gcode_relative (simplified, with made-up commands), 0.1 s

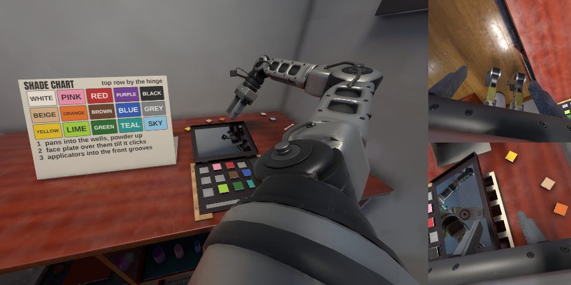R 307 -616 106, 43 33 -84, 60 -80 -1, 64. L 442 147 253, 0 0 -100, 0 -100 0, 110. Base. Head -60 34. Camera 84 -77 350, 41 -72 -57, -87 -50 0

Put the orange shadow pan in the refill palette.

T1 G91 G1 X14.7 Y-18.2 Z0.3 A-0.5 B0.6 C-6.5 S63.8
